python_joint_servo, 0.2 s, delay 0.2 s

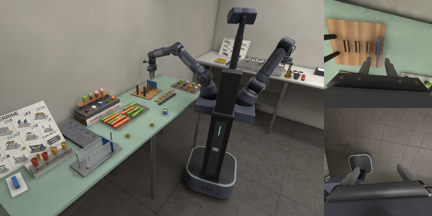R joints 7 5 -11 88 -18 81 -16, 386 -405 315, 0 0 -100, 0 -100 0, 110. L joints 82 34 14 59 -15 69 14, 199 743 137, 0 0 -100, 99 -15 0, 40. Torso joints 581. Base. Camera -1568 22 888, 82 28 -50, 34 -94 3
right.servo_j([0.118, 0.087, -0.200, 1.535, -0.318, 1.417, -0.283])
right.gripper.move(0.110)
left.servo_j([1.423, 0.592, 0.250, 1.030, -0.267, 1.210, 0.236])
left.gripper.move(0.040)
torso.move(0.581)
base.move(0.000, 0.000, 0.000)

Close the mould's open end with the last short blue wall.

left.servo_j([1.420, 0.651, 0.229, 1.054, -0.273, 1.115, 0.248])
